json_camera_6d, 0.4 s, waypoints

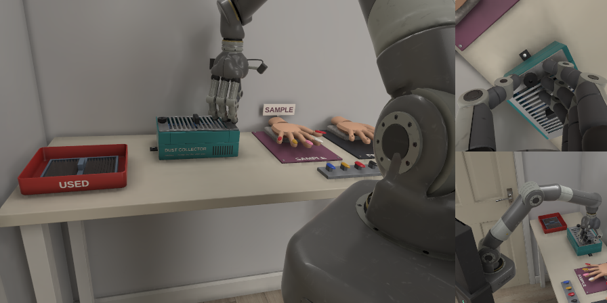R 3 -116 929, -5 93 37, -39 32 -86, 33, tips 0 -30 175, 30 27 178, 0 27 178, -30 26 178. Base. Camera 347, 6 -93 -37
{"arm": {"position": [0.003, -0.116, 0.929], "rotation": [0.920, 0.190, -0.342, -0.388, 0.321, -0.864], "gripper": 0.033, "thumb": [0.000, -0.030, 0.175], "index": [0.030, 0.027, 0.178], "middle": [0.000, 0.027, 0.178], "ring": [-0.030, 0.026, 0.178]}, "base": [0.000, 0.000, 0.000]}

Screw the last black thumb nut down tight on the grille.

{"arm": {"position": [0.003, -0.116, 0.930], "rotation": [0.995, 0.026, 0.091, 0.076, 0.366, -0.928], "gripper": 0.033, "thumb": [0.000, -0.030, 0.175], "index": [0.030, 0.026, 0.177], "middle": [0.000, 0.027, 0.178], "ring": [-0.030, 0.026, 0.178]}, "base": [0.000, 0.000, 0.000]}
